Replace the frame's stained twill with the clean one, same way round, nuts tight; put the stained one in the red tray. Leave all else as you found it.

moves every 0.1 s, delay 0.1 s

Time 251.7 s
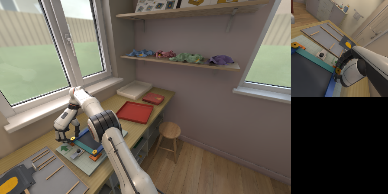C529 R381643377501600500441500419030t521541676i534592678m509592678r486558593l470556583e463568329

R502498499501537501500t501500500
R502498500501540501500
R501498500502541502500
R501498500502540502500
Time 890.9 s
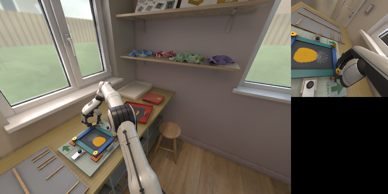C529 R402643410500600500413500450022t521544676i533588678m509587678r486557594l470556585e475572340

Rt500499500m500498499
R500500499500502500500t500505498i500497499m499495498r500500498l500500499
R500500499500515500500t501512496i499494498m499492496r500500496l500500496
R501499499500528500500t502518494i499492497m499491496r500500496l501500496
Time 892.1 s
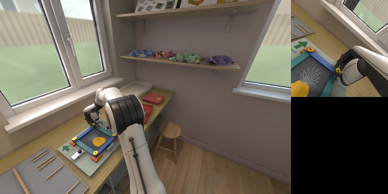C529 R402643411500600499411500546016t521547676i534584678m509584678r486558583l470558575e484548316

R500498499501522499500
R500498498501521499500r500502499l500501499
R500498498501521499500
R500498499501520499500
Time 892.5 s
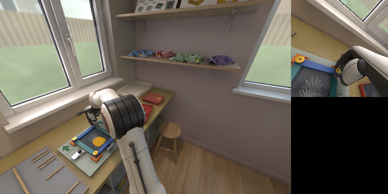C529 R402644411500600499432500573016t521547676i534584678m509584678r486559580l469559573e484546310

R500498499501520499500i498492497r499502499
R500498499501522499500
R499498499501523499500
R500498499501523499500
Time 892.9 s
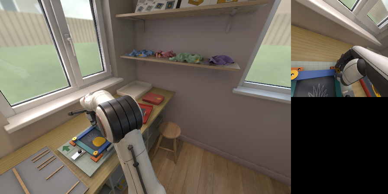C529 R402643411500600499459500591016t521547676i534584678m509584678r485561580l469560573e482545307

R500498499501524499500
R500498500500531499500
R500498500500539499500
R500498500501543499500
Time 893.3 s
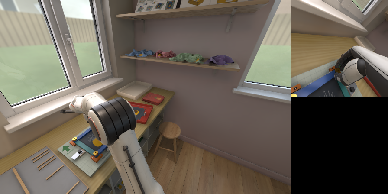C529 R402643411499600500498500600016t521547676i534584678m509584678r485561580l469560573e477547308

R500498500501543498500
R500498500500542498500
R500498499499539499500
R501498500499537499500
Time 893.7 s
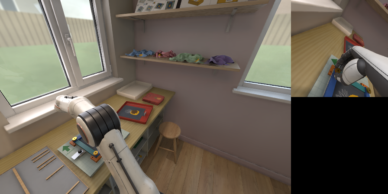C529 R402643411500600501564500577016t521547676i534584678m509584678r485561580l469560573e460561317

R501498500500533499500
R501499499500520499500
hold
R501498499499501500500t502514496i499493498m500492497
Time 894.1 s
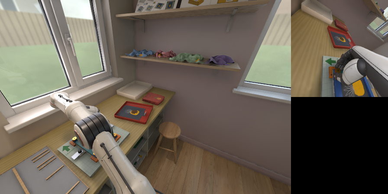C529 R402643411500600501588499547016t521547676i534584678m509584678r485561580l469560573e453572323

Rt501511497i499495498m500493498
hold
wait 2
Rt501506498i499497499m500496498
Rt500501500i500500501m500499500
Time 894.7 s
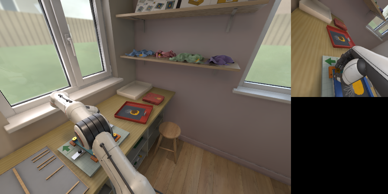C529 R402643411500600500588500547017t521546676i534584678m509584678r485561580l469560573e453573323

Rt500499500i500501500m500501500
Rt500499500i500502500m500502500
Rt500498500i500502500m500502500
Rt500498500i500503500m500503500
Rt500492500i500508500m500510499r500497504l501497503
Rt500494500i500508500r501496505l500498504
Rr500498509l501497508
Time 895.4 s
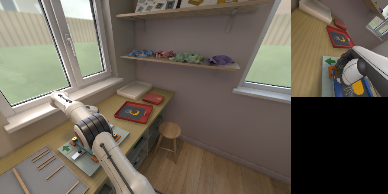C529 R402643411500600500588500547027t521542676i534589678m509590678r485560580l469559573e453572323

Rm500501500r500499506l501499505
hold
Rr500500503l501500502
R501499499500497500500r500500503l500500502
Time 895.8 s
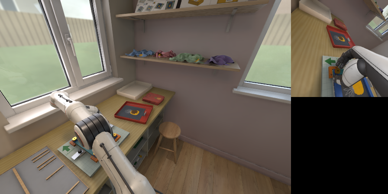C529 R402643411500600500588500547037t521537676i534595678m509596678r486557589l469556580e453573323

R501498499500491500500r500500503l500500502
R501497500500482500500r500500503l500500502
R501498500500471500500l501500502
R501498499500465501500
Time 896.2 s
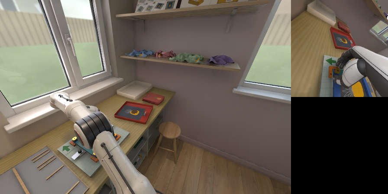C529 R402643411501600499577500564037t521537676i534595678m509596678r486557593l469556583e459564318

R501498498500461501500l501499501
R501498499501459501500
R501498499501458502500
R501498499500458502500
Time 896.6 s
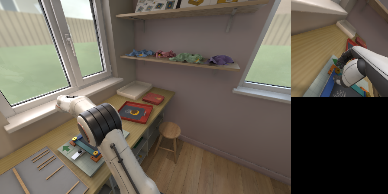C529 R402643411502600500527500596037t521537676i534595678m509595678r486557594l470555584e472550309

R502498499500460502500
R502498500501467502500
R502497501501475502500
R501498500500478501500
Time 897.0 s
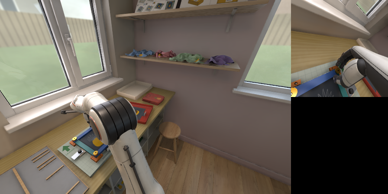C529 R402643410501600500473500596037t521537676i534595678m509595678r486557594l470555584e481545307

R501498500500478501500
R502499500500478501500
R502499501500479501500
R502499501500480501500
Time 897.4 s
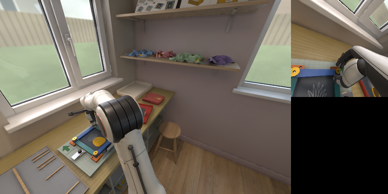C529 R402643410501600500443500582037t521537676i534595678m509595678r486557594l470555584e483545308

R501499501500480501500
R501499500499480501500
R501499500499478501500
R501499500499476501500
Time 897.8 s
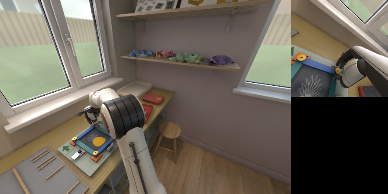C529 R402643410501600501420501561037t521537676i534595678m509595678r486557594l470555584e484547313

R501499500499474501500
R501499500499473502500
R501500501499470501500
R500500500499464501500
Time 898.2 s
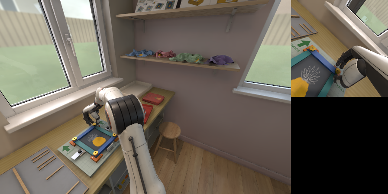C529 R402643410500600501405500530037t521537676i534595678m509595678r486557594l470555584e484550319

R500500500499461501500
R501500500499462500500
R502499500498463500500
R501500499498471500500
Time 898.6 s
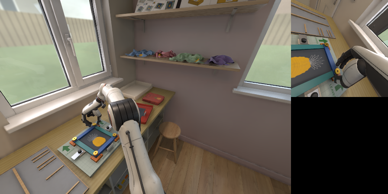C529 R402643411500600502403500475037t521537676i534595678m509595678r486557594l470555584e479562332

R501500499498485500500
hold
hold
hold
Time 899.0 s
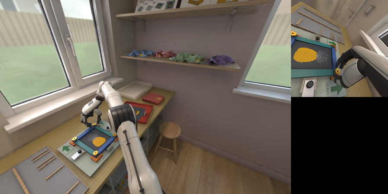C529 R402642410499600500414499450037t521537676i534595678m509595678r486557594l470555584e476572340

hold
R500501500t500502500i500498500m499498500
Rt500507500i500492500m499492500
Rt500511500i500488500m500488500
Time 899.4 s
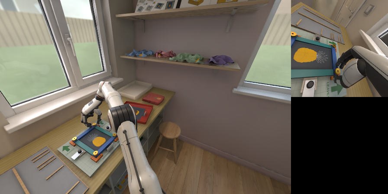C529 R402643411499600500413499450035t521538676i534594678m509594678r486557594l470555584e475573340

R501499499t500511500i500489500m500489500
Rt501504499i499498499m500498499
R501499499500503500500t501508497i499498498m500498498r500500496l500501497
R501499499500515499500t502515494i498495497m500495496l501500496
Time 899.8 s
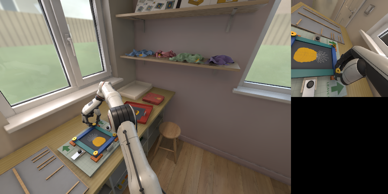C529 R402643411499600500413499450019t521546677i534585678m509586678r486557594l470555584e476572340

R500499499501527500500t502516495i499493498m500494497r500500496l501501496
R500498499501534500500i499492498m499493497r500500496l501501496
R501498499501538500500r500500496
R501498499501539501500t502515496r500501496l500501497
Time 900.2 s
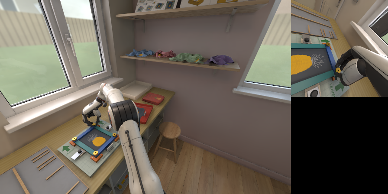C529 R402644411500600499402500483016t521548675i534585677m509585677r486557589l470556580e479561332

R501498499502537501500r500501496l500501497
R501498499502531500500
R500498498502527500500i498492498m500493498r500501496l500501497
R500498499502526500500
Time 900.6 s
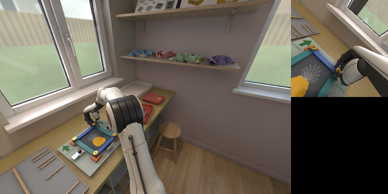C529 R402644411500600499407500536016t521548676i534585678m508585677r486558584l470558576e484550319

R500498499502524499500
R500498499501522499500r499502498l500501498
R500498499501521500500
R500498499501520500500
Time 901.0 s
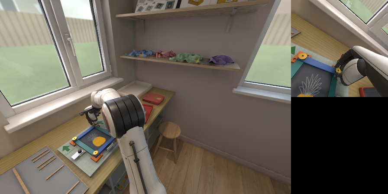C529 R402644411500600499429500570016t521548676i533585678m509585677r486560580l469559573e484546310

R500498499501520499500
R499498499501520499500
R500498499501522499500
R500498499500523499500
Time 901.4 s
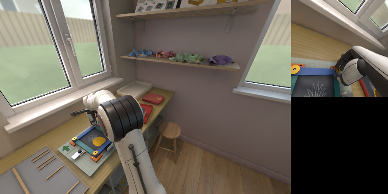C529 R402644411499600500450500587016t521548676i533585678m509585677r486560580l469559572e483545308

R500498499500523499500
R500498499501523499500
R500498499501530499500
R500498500500539499500
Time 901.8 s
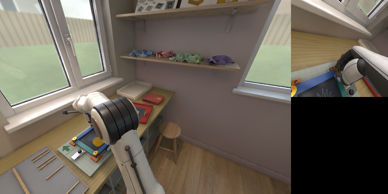C529 R402644410499600500483500599016t521548676i533585678m509585678r486560580l469559572e479546307

R500498500500544498500
R500498500500543498500
R500498500500541498500
R501498500500539498500
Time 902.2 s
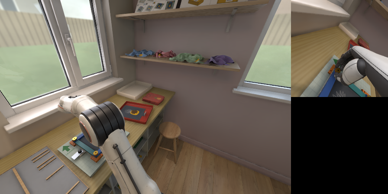C529 R402643411499600500544500590016t521548676i533585678m509585678r486560580l469559572e468554312

R501499500500537499500
R501499500499533499500
R501499499499521499500
R501499499499508499500
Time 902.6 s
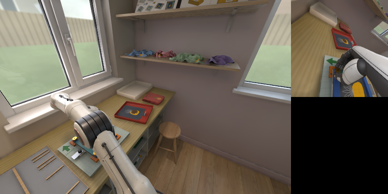C529 R402643411500600501585500553016t521548676i533585678m509585678r486560580l469559572e455569321

hold
hold
Rt500515496i499491497m500493497r500501499
Rt500512496i499493497m500494497
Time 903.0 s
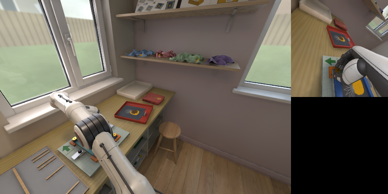C529 R402643411501600500588499547016t521547676i534585678m509585677r486561580l469559572e453573323

Rt500505499i500497499m500498499
Rt501500500i500501500m500501500r500499500
Rt500499500i500502500m500502500
Rt500499500i499502500m500502500
Rt500498499i499503500m500502500
Rt500495499i500506500m500506500r500500502l500499501
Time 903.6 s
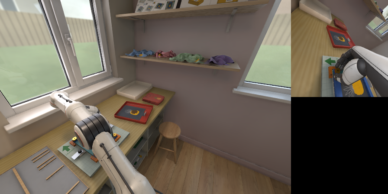C529 R402643411501600500588499547022t521544676i533588678m509587678r486560580l469559572e453573323

Rt500492500i500508500m500508500r500497504l501498505
Rt500494501r500498508l502496506
Ri500503500r500499506l501498507
Rr500500504
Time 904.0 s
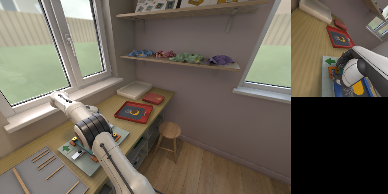C529 R402643411501600500588499547036t521538676i533595678m509595678r486557586l470556577e453573323

Rm500501500r500500503l500500503
Rr500500503l500500502
R501498499500495500500r500500503l501500502
R501497499500488501500r500500503l501500503
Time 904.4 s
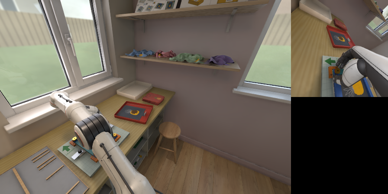C529 R402643411501600500588499548037t521537677i533595678m509596678r486557590l469556582e453573323

R501497500500478501500r500500503
R501498500500468500500
R501498499501463500500
R501498499501460501500
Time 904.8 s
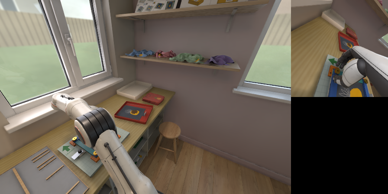C529 R402643411502600500558499582037t521537677i533595678m509596678r486557593l470556584e463558315

R501499499500458502500
R501498499500458502500
R501498499501458502500
R502498499501462502500
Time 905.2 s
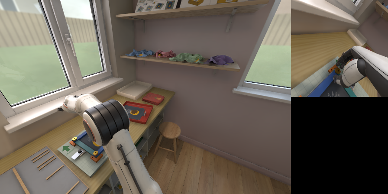C529 R402643411501600499506501600037t521537677i533595678m509596678r486557593l470556584e473549309

R502498500500470502500
R501497501500477501500
R501498500500478501500
R502498500500478502500
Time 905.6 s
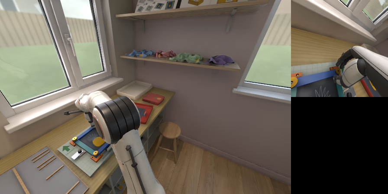C529 R402643410502600500458501591037t521537677i533595678m509596678r486557593l470556584e482545307

R502499501500479502500
R502499501500480501500
R502499501500480501500
R501499500500480501500
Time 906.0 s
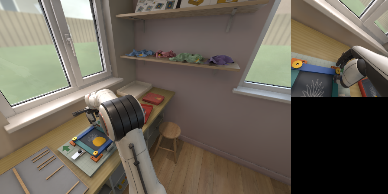C529 R402643410501600500435500576037t521537677i533595678m509596678r486557593l470556584e484545309

R501499500500479501500
R501499501500477501500
R501499500499475501500
R501499500499474501500
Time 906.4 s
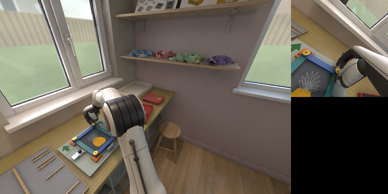C529 R402643411501600501411500545037t521537677i533595678m509596678r486557593l470556584e484548315

R501499500499472501500
R500500500499467501500
R500500500499463500500
R501500500498461500500
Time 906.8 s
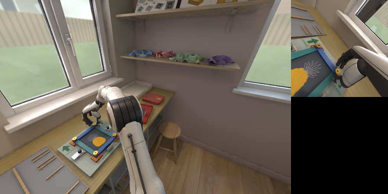C529 R402643411500600502400500498037t521537677i533595678m509596678r486557593l470556584e481556326

R501500500498462500500
R501500500498465500500
R501500499498477500500
R501500499498491500500
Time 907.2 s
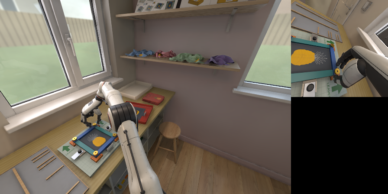C529 R402643410499600501413500451037t521537677i533595678m509596678r486557593l470556584e476571339

hold
hold
hold
hold
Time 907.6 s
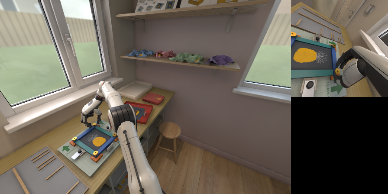C529 R402643410499600500413499450037t521537677i533595678m509596678r486557593l470556584e475572340

R501500499t500505500i500496500m500496500
R501501499t500510500i500491500m500491500
Rt500512500i500489500m500489500
R500500500t500501500i501500500m500499500
Rt501505498i500500499m500500499r500500498l500500499
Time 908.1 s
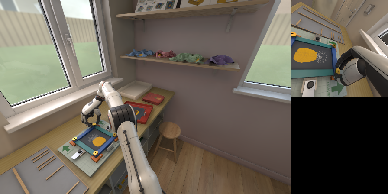C529 R402643410499600500413499450021t521545677i533587678m509588678r486557593l470556584e475572340

R500499499501502500500t501511496i499497498m500497498r500500496l500500496
R501499499501514500500t502519495i498490498m500491497r500500496l501500496
R500498498500528500500t501517495r500500496l501501496
R501498498500535500500t502516495r500500496l501501496
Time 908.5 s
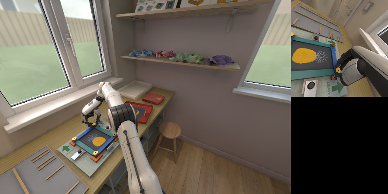C529 R402644411500600500407500463017t521549676i533586677m509586677r486557589l470556581e478565335

R501498498501537500500t502516495r500500496
R500498499501539500500r500501496l500501497
R500498499502537501500t503516495r499501496l500501497
R501498499502532501500
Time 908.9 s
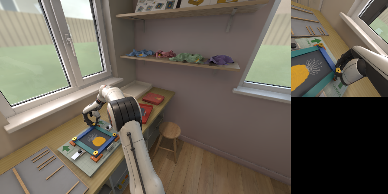C529 R402644411500600498402501519016t521548676i533586678m509586677r486558584l470557576e483552321

R501498499502527500500r499501497l500501497
R500498499502526499500
R500498499501524499500i499492497r500502498l500501498
R500498499501522500500
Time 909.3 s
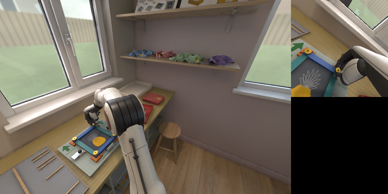C529 R402644411500600499416500554016t521549676i533586678m509586677r486559581l469558573e484547314

R500498499502521500500
R500498499501520499500r500502499
R500498499501520499500
R500498499501520499500
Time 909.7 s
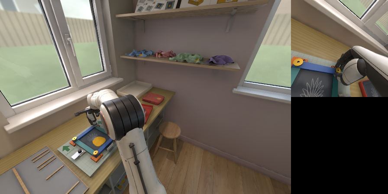C529 R402644411500600499441501580016t521549676i533586677m509586677r486561580l469559572e483545309

R500498499501522500500
R500498499501523500500
R500498499501523499500
R500498500500523499500
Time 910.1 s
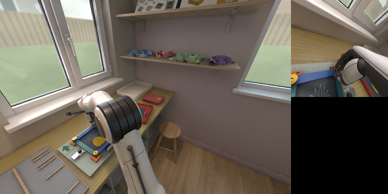C529 R402644410499600500466500594016t521549676i533586677m509586677r486561580l469559572e482545307

R500498500500530499500
R500498500500539499500
R500498500501544498500
R500498500501543498500
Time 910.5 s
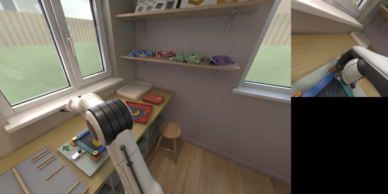C529 R402644411499600500520501598016t521549676i533586677m509586677r486561580l469559572e471551310

R500498500500542498500
R500498500500539499500
R501498500500536499500
R501498500499534499500
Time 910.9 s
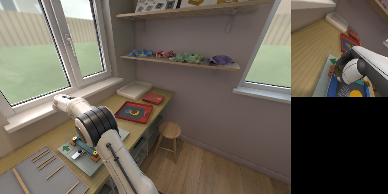C529 R402643411500600501573500568016t521549676i533586677m509586677r486561580l469559572e458564319

R501499499499522499500
hold
hold
hold
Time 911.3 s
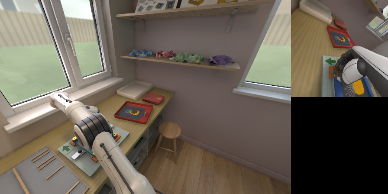C529 R402643410500600500588500547016t522549676i534586677m509586677r486561580l469559572e453572323

Rt502513496i499494498m499495498
Rt501505498i500498499m500498499
Rt500499500i500501500m500501500
Ri500501500
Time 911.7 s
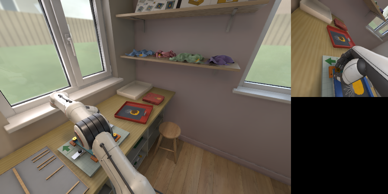C529 R402644410501600500588499547018t522547676i534587677m509587677r486561580l469559572e453572323

Rt500499500i500502500m500502500
Rt500498500i500502500m500503500
R501499500t500495500i500505500m500506500r500499501l500499501
Rt499492500i500506500m500506500r500497504l501498505
